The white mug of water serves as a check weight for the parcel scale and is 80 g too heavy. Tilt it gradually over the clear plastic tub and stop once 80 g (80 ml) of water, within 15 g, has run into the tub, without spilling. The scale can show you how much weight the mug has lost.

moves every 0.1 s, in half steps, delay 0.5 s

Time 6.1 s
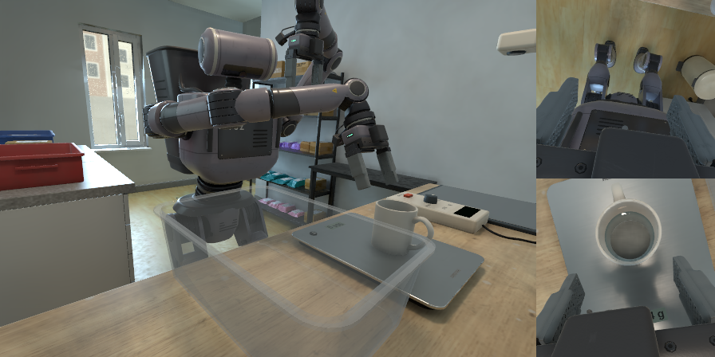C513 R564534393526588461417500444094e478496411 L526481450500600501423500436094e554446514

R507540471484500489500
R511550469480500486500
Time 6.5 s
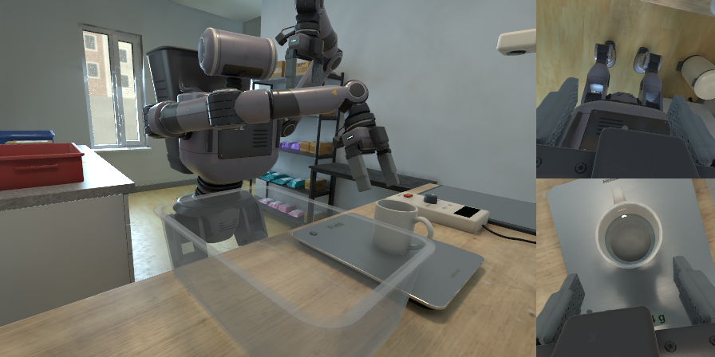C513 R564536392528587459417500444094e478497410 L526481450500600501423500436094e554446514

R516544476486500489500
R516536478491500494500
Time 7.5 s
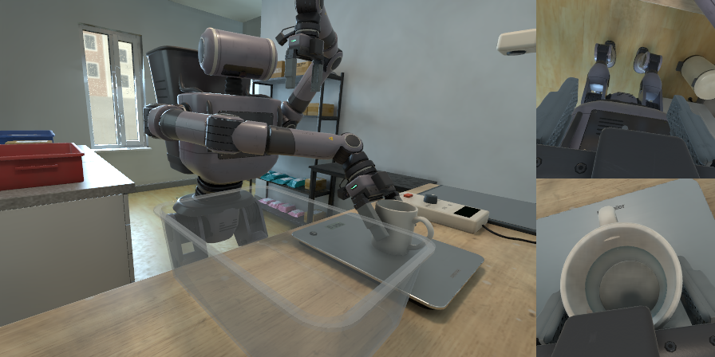C513 R571556379539571441417500444094e477511409 L526481450500600501423500436094e554446514

R500500500500500500460
hold
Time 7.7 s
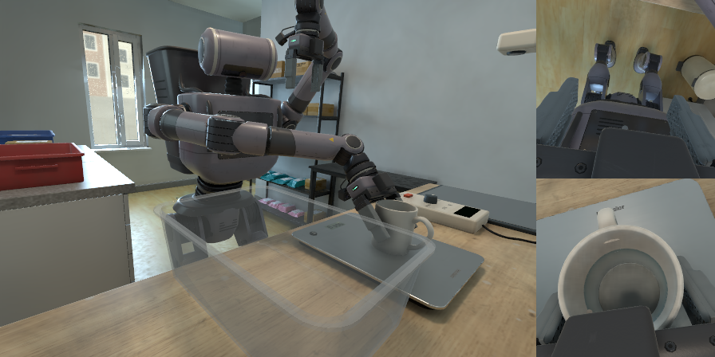C513 R571556379539571441417500444094e478511409 L526481450500600501423500436094e554446514

R500500500500500500460
R500500500500500500490
R500500500500500500490e500492500
R500500500500500500490
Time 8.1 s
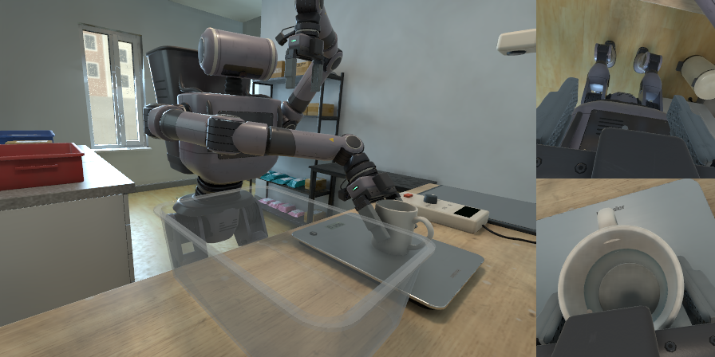C513 R571556379539571441417500444092e478511409 L526481450500600501423500436094e554446514

hold
hold
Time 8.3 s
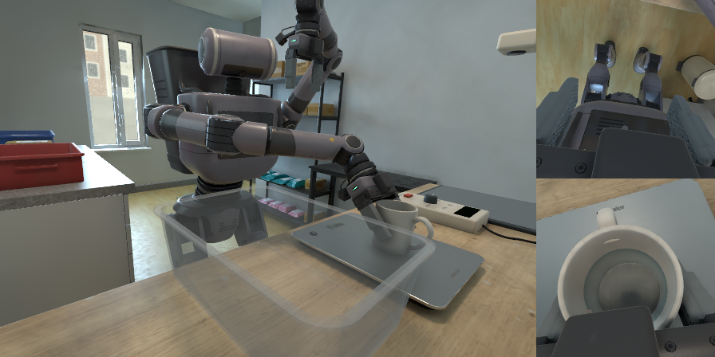C513 R571556379539571441417500444082e477511409 L526481450500600501423500436094e554446514

hold
hold
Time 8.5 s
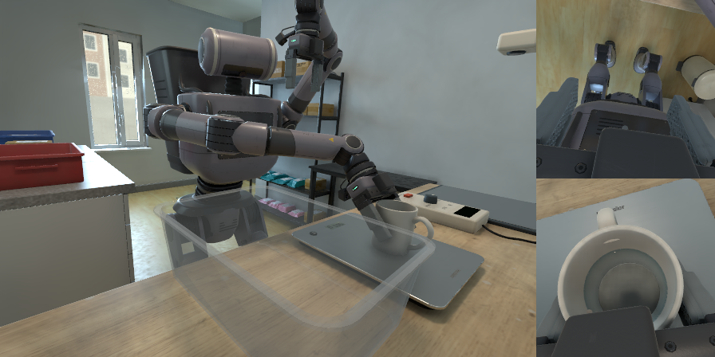C513 R571556379539571441417500444082e478510409 L526481450500600501423500436094e554446514

R500492500
R500484500
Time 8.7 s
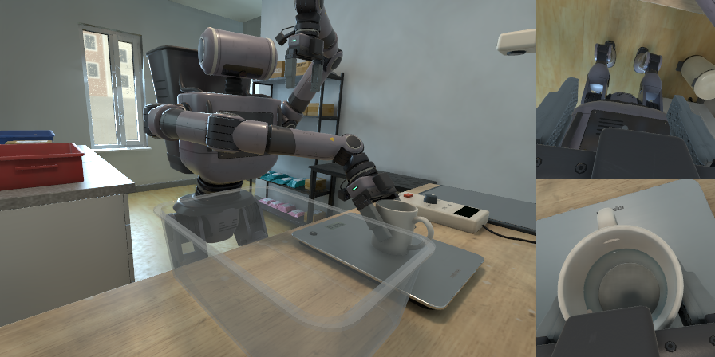C513 R571556379539571441417500444082e478510409 L526481450500600501423500436094e554446514

R500464500
R498448500
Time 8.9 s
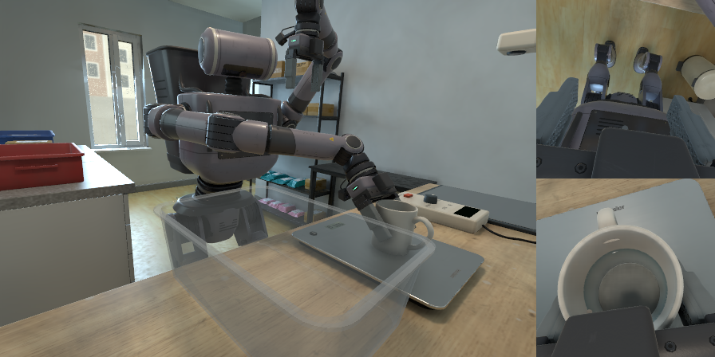C513 R571556379539571441417500444082e478510409 L526481450500600501423500436094e554446514

R494428499
R490416496
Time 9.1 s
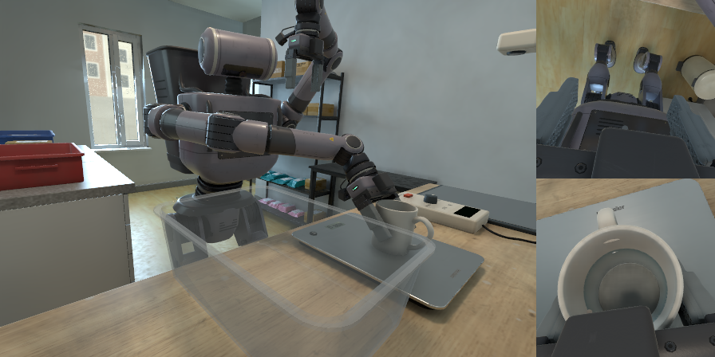C513 R571556379539571442417500444082e478510409 L526481450500600501423500436094e554446514

R481410493
R473414489e473454481
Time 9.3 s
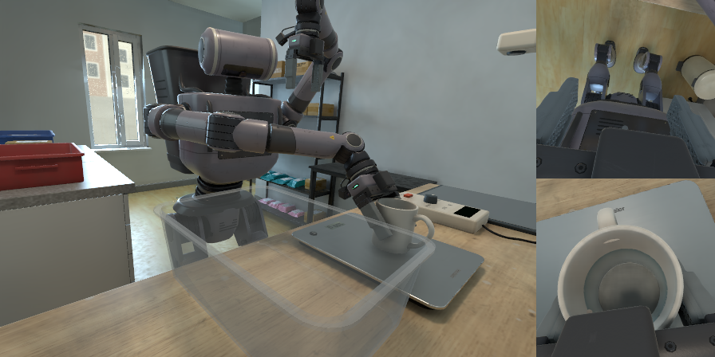C513 R571553379539571442417500444082e477508409 L526481450500600501423500436094e554446514

R459428481498500500500e462458471
R446444474e448468463
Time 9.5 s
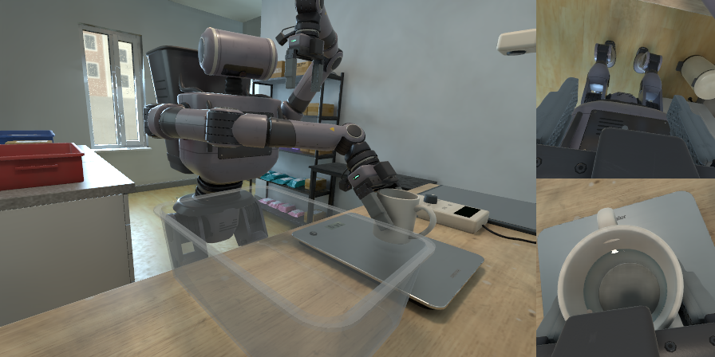C513 R570545379539571442417500444082e477505408 L526481450500600501423500436094e554446514

R430464468e435480454
R419478464e423490450
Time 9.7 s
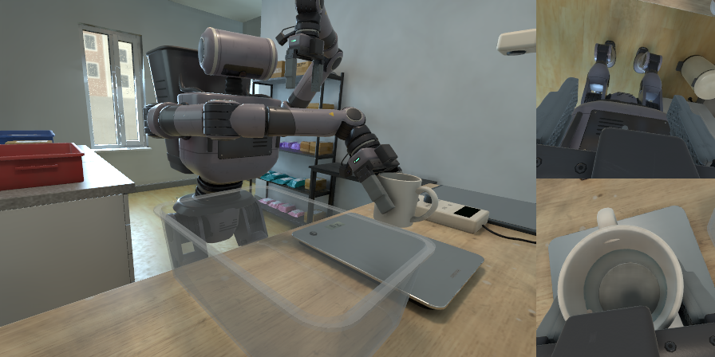C513 R568536378539571442417500444082e475500406 L526481450500600501423500436094e554446514

R411490460e413498451
R406496457e408502456
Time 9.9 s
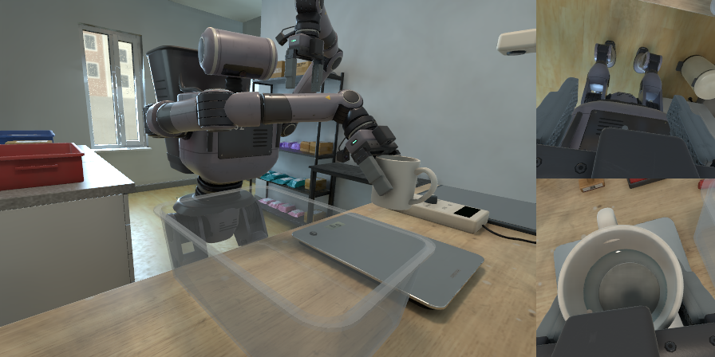C513 R564527376539571441417500444082e471495403 L526481450500600501423500436094e554445514

R404500457e403502463
R406500457
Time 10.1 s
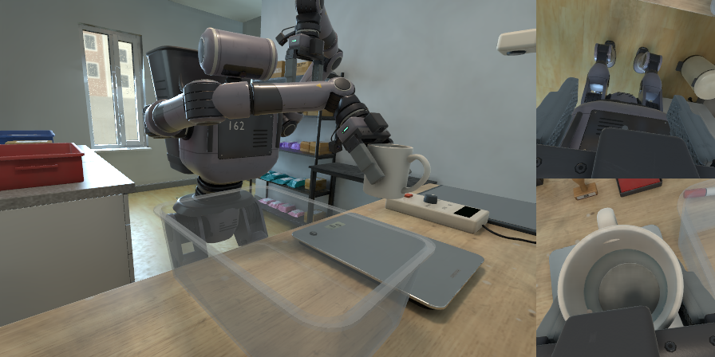C513 R557523372539571441417500444082e464493398 L526481450500600501423500436094e554446514

R409500460
R415500463
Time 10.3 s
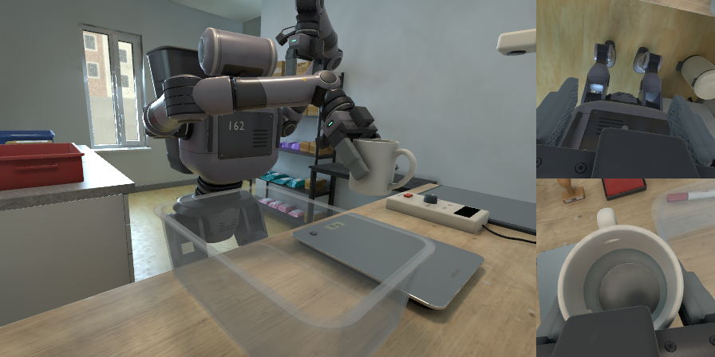C513 R547522368540570441417500444082e454493393 L526481450500600501423500436094e554446514

R428500467
R444500474
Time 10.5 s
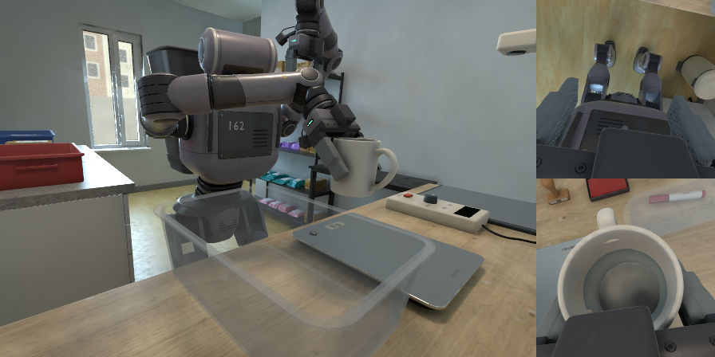C513 R537522363540570441417500444082e444493388 L526481450500600501423500436094e554446514

R462498483
R477498490e478498500
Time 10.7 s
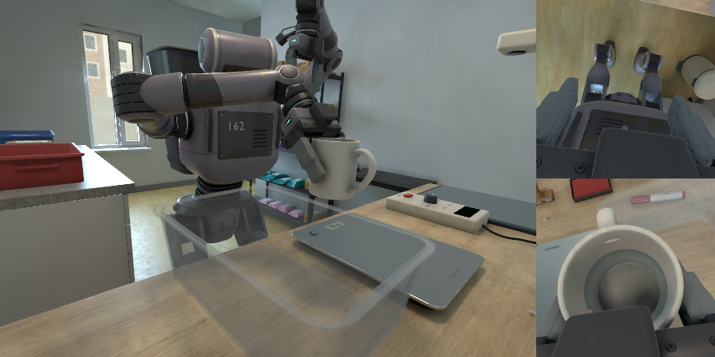C513 R526522359540570441417500444082e434494386 L526481450500600501423500436094e554446514

R489498496e486492502
Re494496501
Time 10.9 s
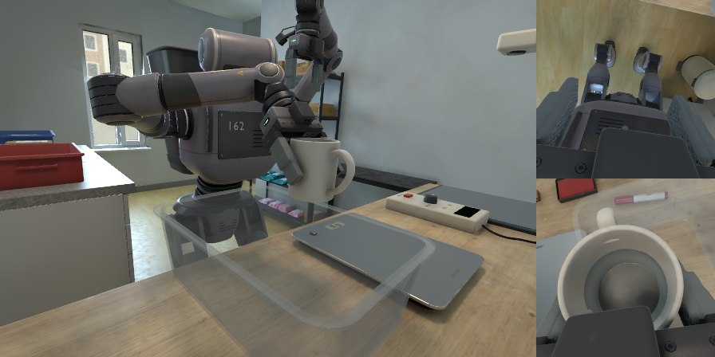C513 R518522355540570441417500444082e425495385 L526481450500600501423500436094e554446514

hold
hold
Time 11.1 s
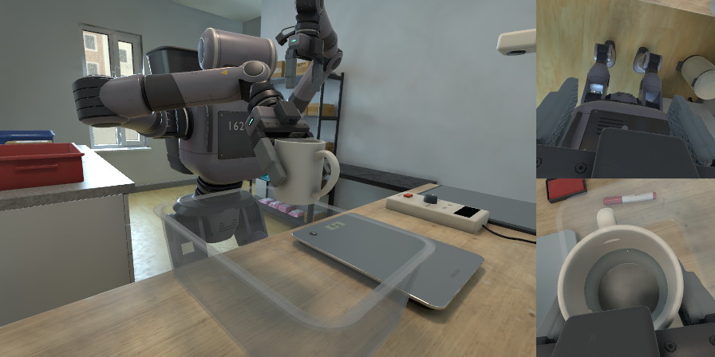C513 R514522353540571441417500444082e421496384 L526481450500600501423500436094e554446514

R501500504502500498500
R501502504507500495500
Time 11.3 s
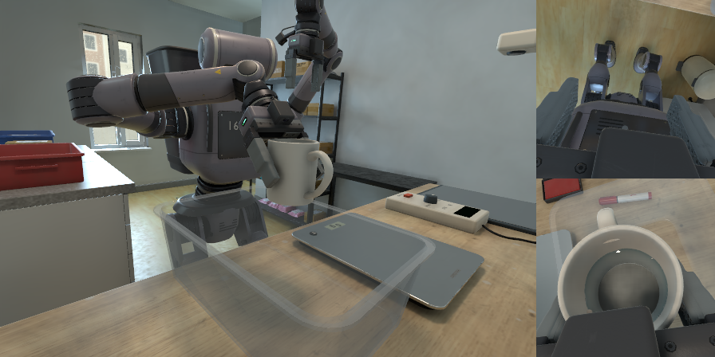C513 R512522352539571441417500444082e419495385 L526481450500600501423500436094e554446514

R501506506514500492500
R503512509518500491500
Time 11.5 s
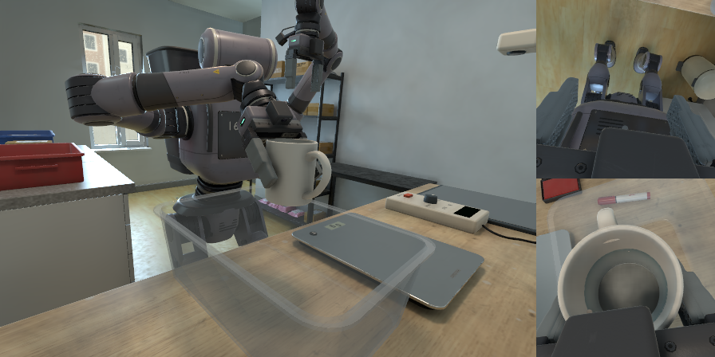C513 R512522352539571441417500444082e419495385 L526481450500600501423500436094e554446514

R504516511522500490500
R506516513524500488500
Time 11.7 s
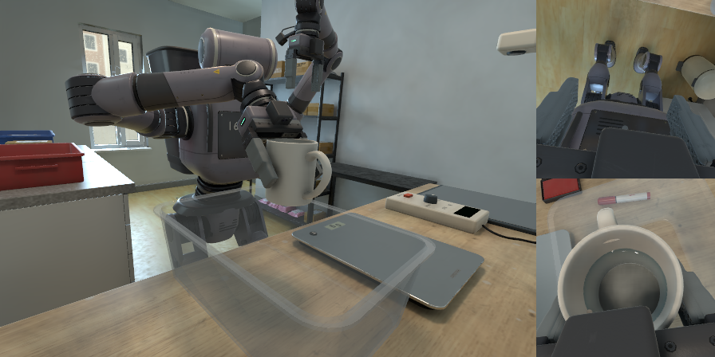C513 R512523352540571442417501444082e419496385 L526481450500600501423500436094e554446514

R504518511527500486500
R504518511527500484500
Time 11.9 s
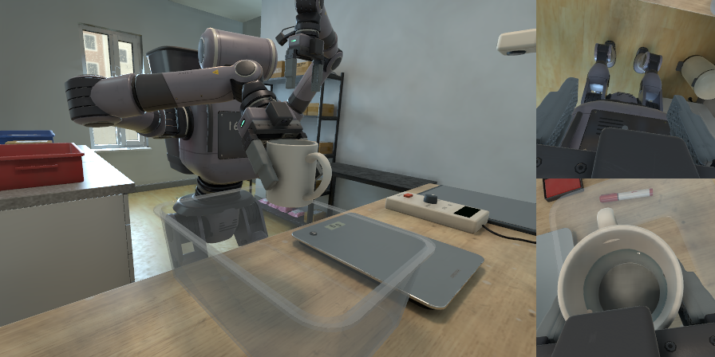C513 R512523353542573446417506444082e419496384 L526481450500600501423500436094e554446514

R504516511527500486500
R504514511527500486500
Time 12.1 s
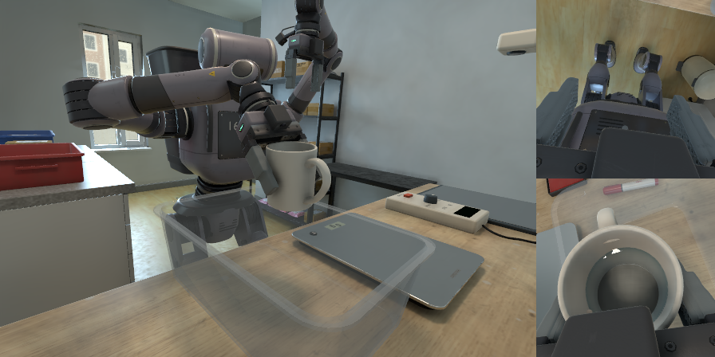C513 R513526354545575452418514445082e418498384 L526481450500600501423500436094e554446514

R503514509527500486500
R503512509527500486500
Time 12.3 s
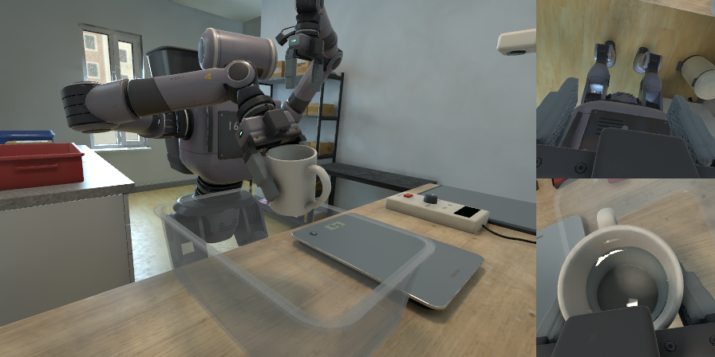C513 R514528355549578460418524447082e417500384 L526481450500600501423500436094e554446514

R503510509526500488500
R501506506524500488500
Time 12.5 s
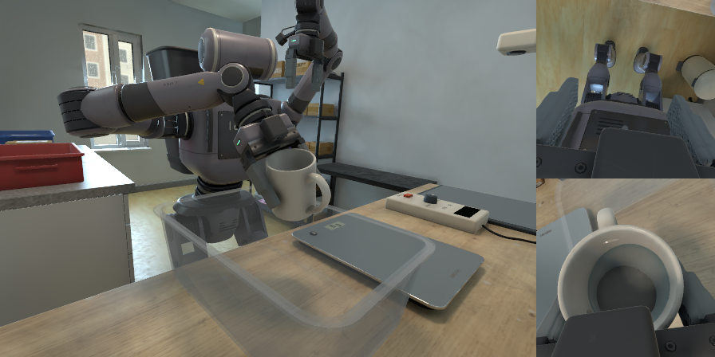C513 R514530356553579468420533450082e416502384 L526481450500600501423500436094e554446514

R499502504520500489500e490506500
R500498502514500492500
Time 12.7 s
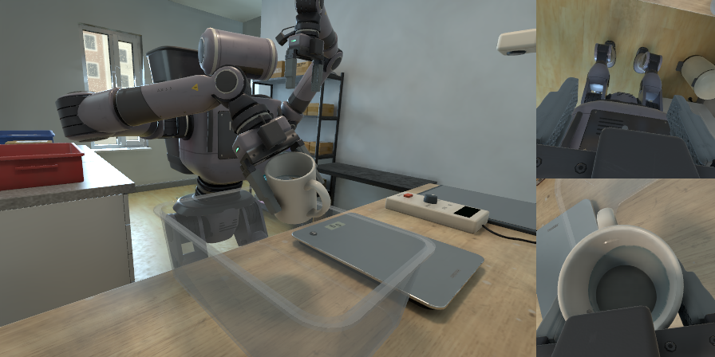C513 R515532357557579476422543454082e414504384 L526481450500600501423500436094e554446514

R501496504509500495500
R502494502509500495500
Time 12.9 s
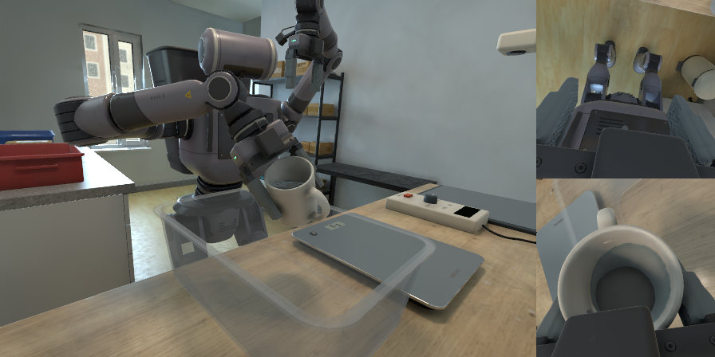C513 R515533358561578485424551459082e414506384 L526481450500600501423500436094e554446514

R500492502507500495500
R500494502507500497500
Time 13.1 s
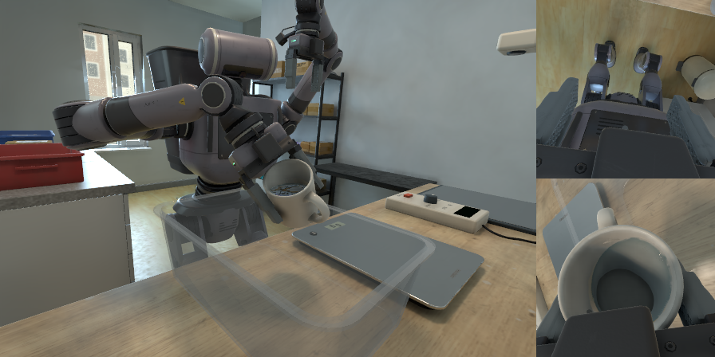C513 R515534358564576491427557463082e413507384 L526481450500600501423500436094e554446514

R500494502507500497500
R500492502507500497500
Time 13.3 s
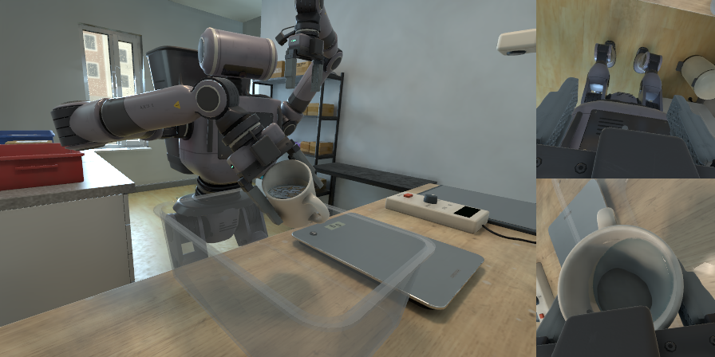C513 R515534359565576494428560465082e412508384 L526481450500600501423500436094e554446514

R500492500505500497500
R500494500505500497500
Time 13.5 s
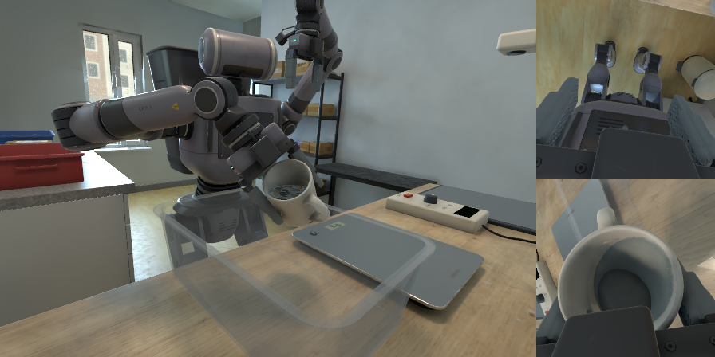C513 R515534359567575496429562467082e412508384 L526481450500600501423500436094e554446514

R500494502507500497500
R500494502507500497500
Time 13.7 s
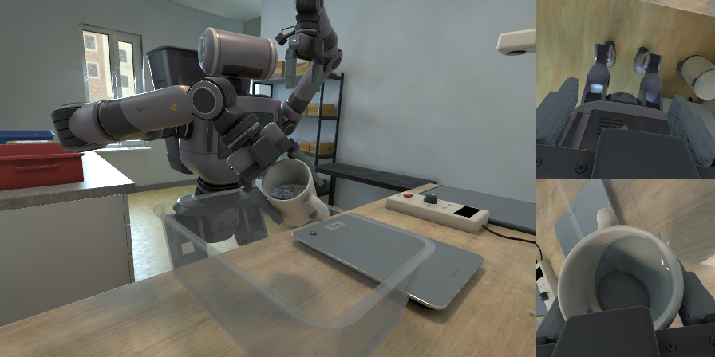C513 R515533359567574498429564469082e412508384 L526481450500600501423500436094e554446514

R500494502507500497500
R500492502507500495500
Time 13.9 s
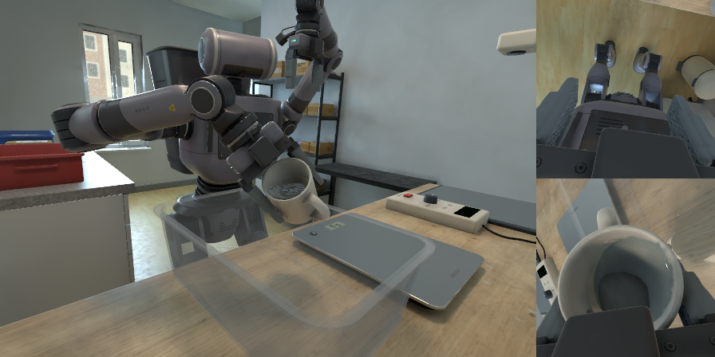C513 R515533359568573500430565470082e412508384 L526481450500600501423500436094e554446514

R500492500505500495500
R498492500505500497500
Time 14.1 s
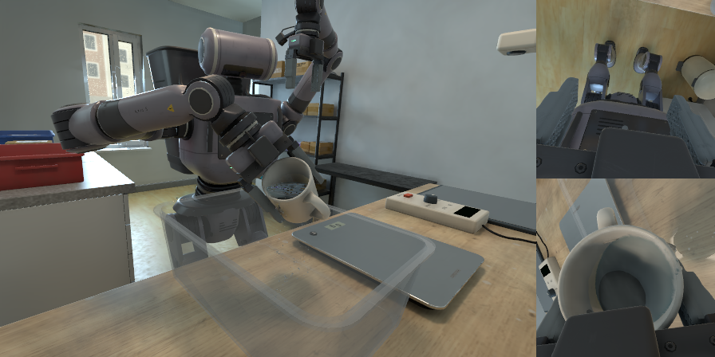C513 R515532359569573501431566472082e412509384 L526481450500600501423500436094e554446514

R498494502507500497500
R500494502507500497500
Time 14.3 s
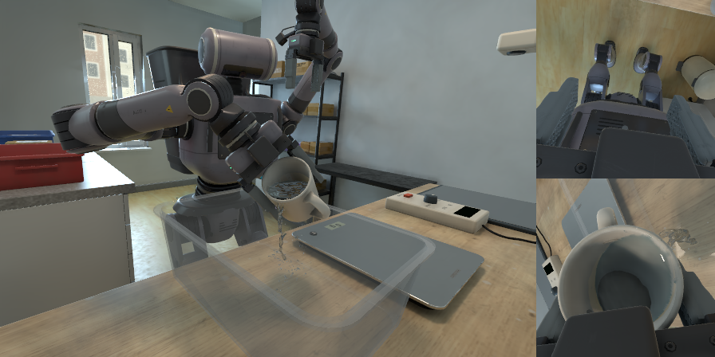C513 R516532359570572503431568474082e413509384 L526481450500600501423500436094e554446514

R500494500507500497500
R500492500507500497500
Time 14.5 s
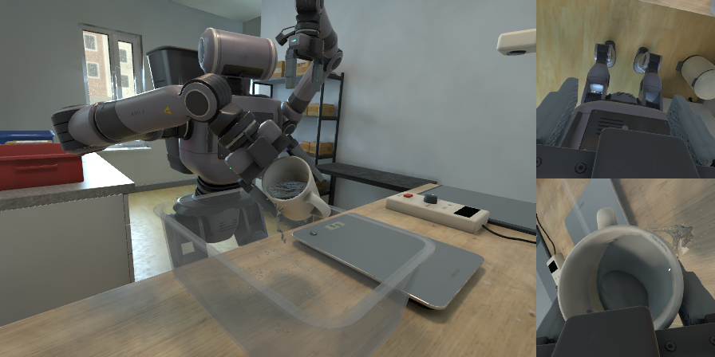C513 R516531359571570505433570475082e412509384 L526481450500600501423500436094e554446514

R500492502507500497500
R500494502507500497500
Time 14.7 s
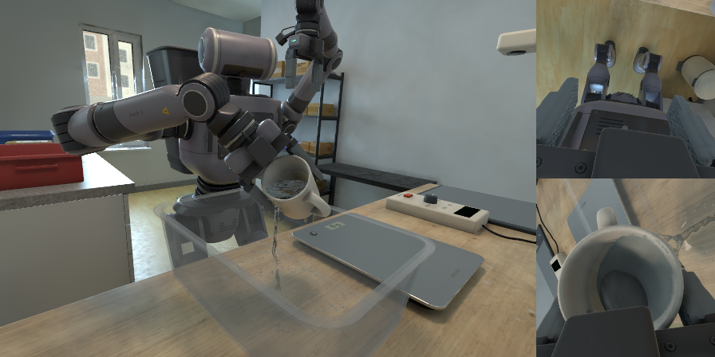C513 R516531359572570507433571477082e412510384 L526481450500600501423500436094e554446514

R498494500507500495500
R498494500
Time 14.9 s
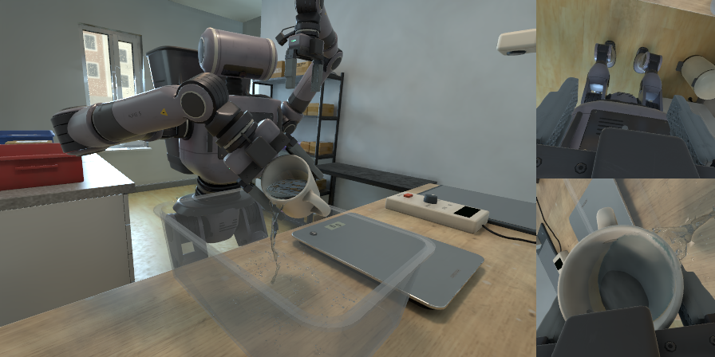C513 R516531359572569508434572479082e412510384 L526481450500600501423500436094e554446514

R498492500505502497500
R500492500505500497500
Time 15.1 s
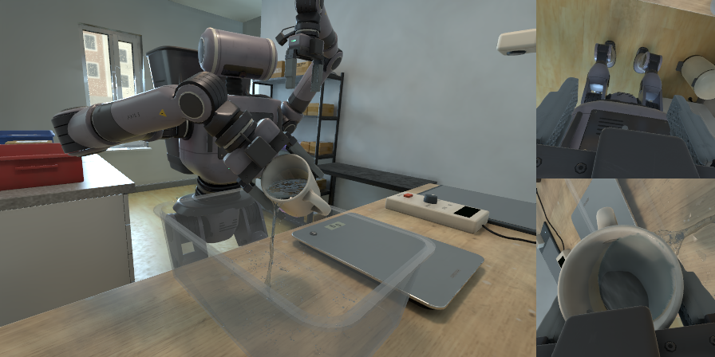C513 R516530359573568510435573480082e413510384 L526481450500600501423500436094e554446514

R500496500502500498500
hold
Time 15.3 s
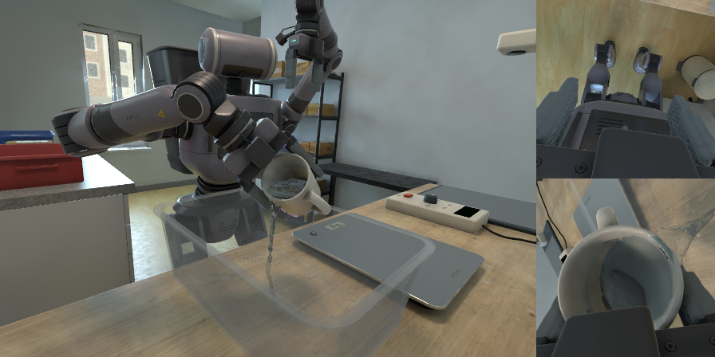C513 R516530359574566512436575482082e413511384 L526481450500600501423500436094e554446514

hold
hold
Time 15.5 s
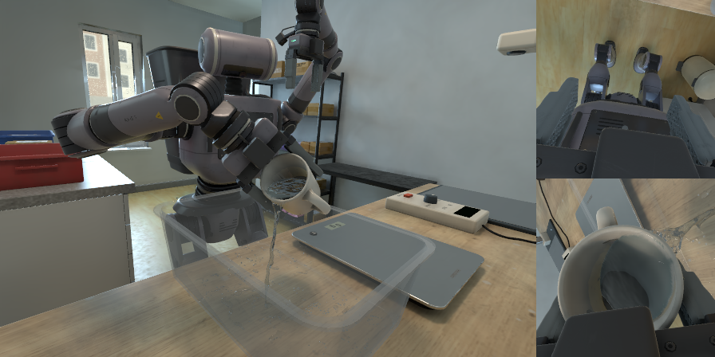C513 R515529359575565513436576484082e412511384 L526481450500600501423500436094e554446514

hold
R500496500502500498500
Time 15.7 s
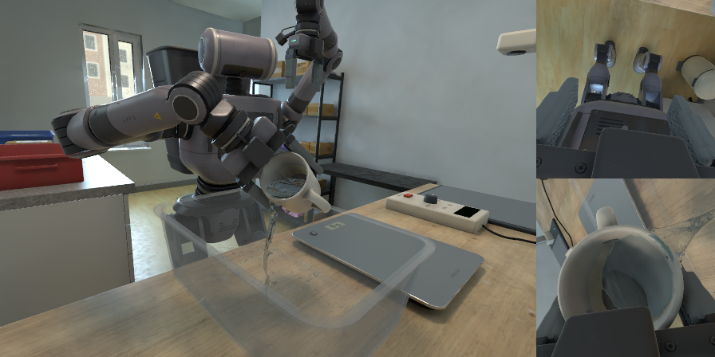C513 R515529359575565513437576485082e412511384 L526481450500600501423500436094e554446514

hold
R500498502500500500500
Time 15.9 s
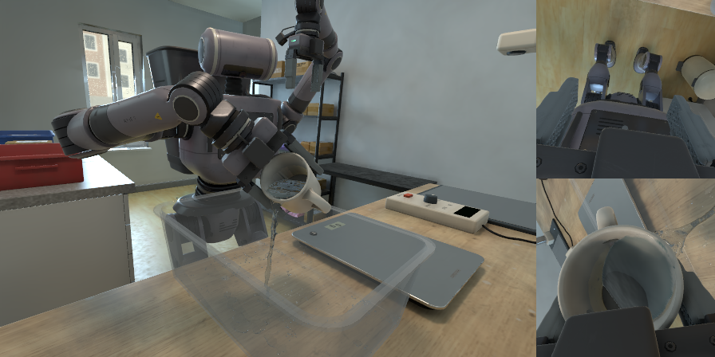C513 R516529359575565513437576485082e412511384 L526481450500600501423500436094e554446514

hold
hold
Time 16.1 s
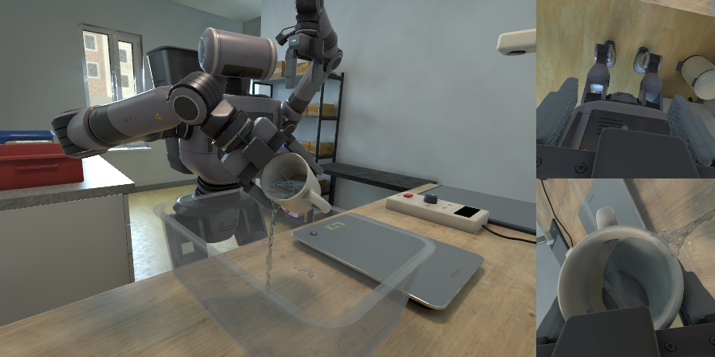C513 R515529359575565513437576485082e412511384 L526481450500600501423500436094e554446514

hold
R498500500496500501500
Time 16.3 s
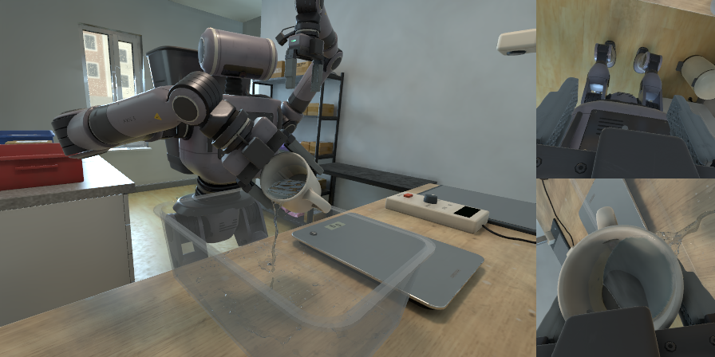C513 R516529359575564514437577485082e413511384 L526481450500600501423500436094e554446514

R498502500491500503500
R500506500485500506500
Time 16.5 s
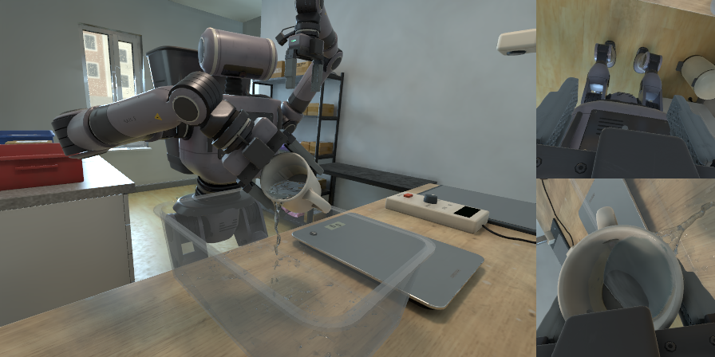C513 R516529359575565514437576485082e413511384 L526481450500600501423500436094e554446514

R500510500480500511500
R498514500473500514500
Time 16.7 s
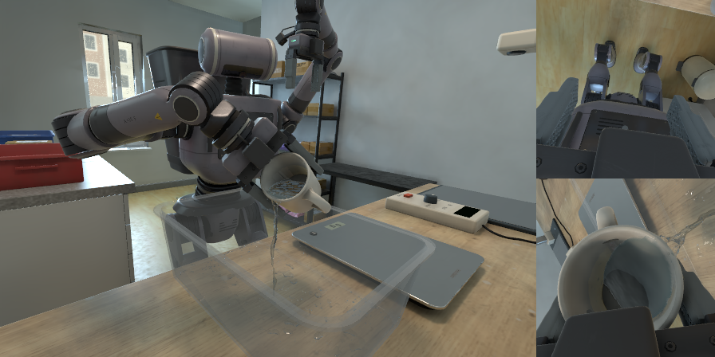C513 R516529359575565514437576485082e412511384 L526481450500600501423500436094e554446514

R498514498469500515500
R497508495469500515500e502480498
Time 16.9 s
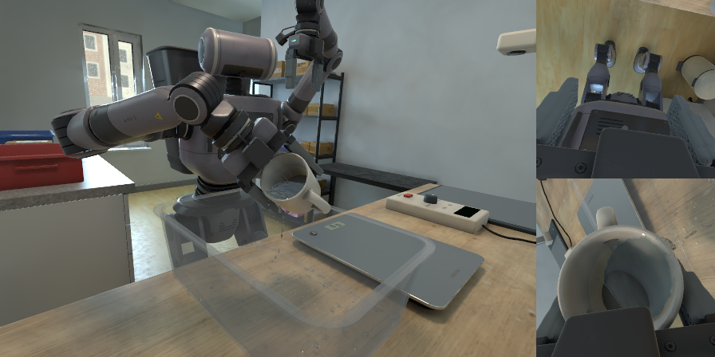C513 R515530359574566512436575483082e412511384 L526481450500600501423500436094e554446514

R497502495467500515500e504478499
R497494495467500515500
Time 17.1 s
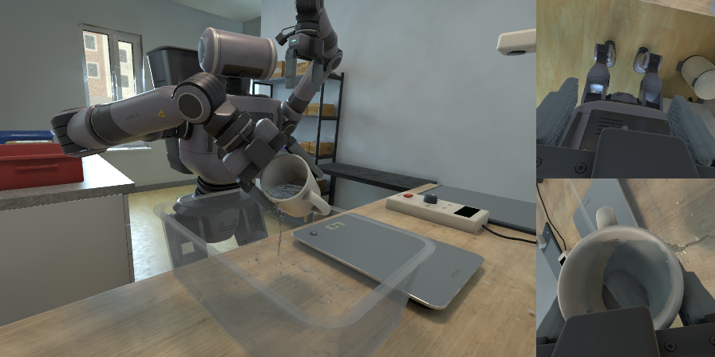C513 R515531359571570506433571477082e412510384 L526481450500600501423500436094e554446514

R497486495469500517500
R495478493467500517500
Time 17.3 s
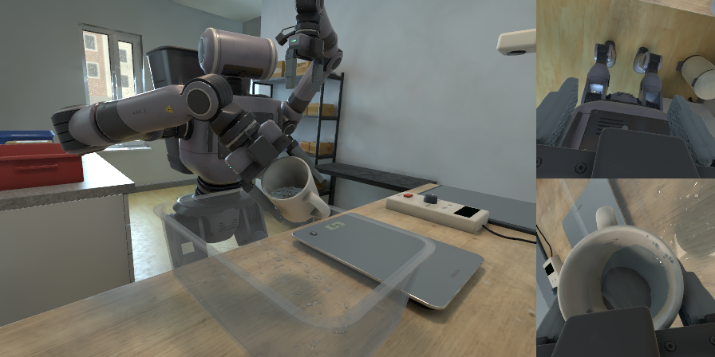C513 R515533359567574497429563469082e412509384 L526481450500600501423500436094e554446514

R493476491467498515500
R494474489469498515500
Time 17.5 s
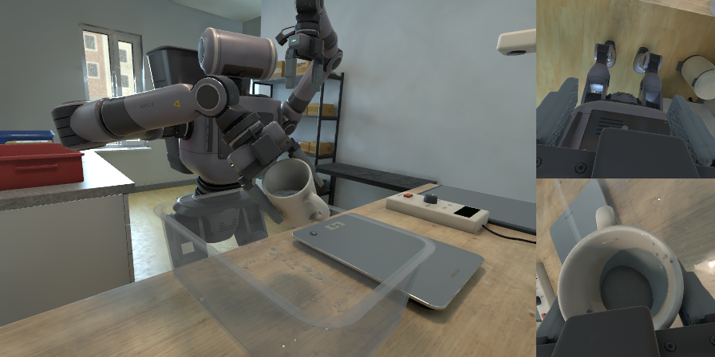C513 R515534358563577488425554462082e413506384 L526481450500600501423500436094e554446514

R494474489469500517500
R496472489467500515500
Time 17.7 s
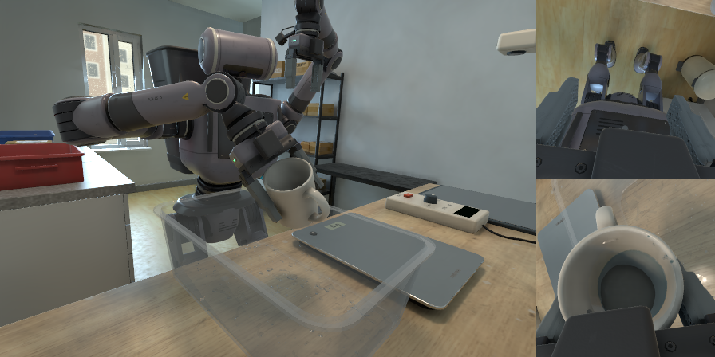C513 R515533357557579478422544456082e414504384 L526481450500600501423500436094e554446514

R501474492469500513500e514474502
R514478500476500512500
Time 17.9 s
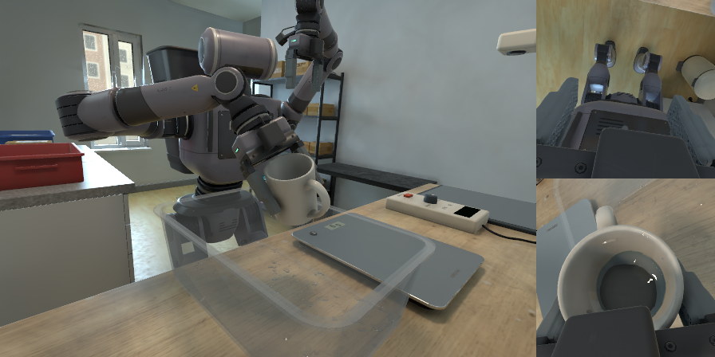C513 R514530356553579468420533450082e415502384 L526481450500600501423500436094e554446514

R533480510480500511500
R559486522487500506500
